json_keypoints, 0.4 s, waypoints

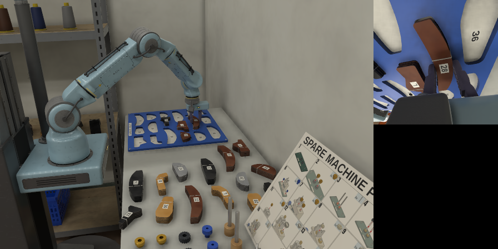R 584 263 813, 0 1 -100, 100 1 0, 30. Base. Camera 350 -1164 1367, 13 92 -37, 99 -15 -3
{"arm": {"points": [583.2, 262.0, 932.6, 558.6, 262.7, 812.6, 608.4, 263.3, 812.7]}, "base": [0.0, 0.0, 0.000]}

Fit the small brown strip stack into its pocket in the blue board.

{"arm": {"points": [583.1, 261.9, 929.5, 563.4, 262.6, 809.4, 603.5, 263.1, 809.6]}, "base": [0.0, -0.1, 0.000]}
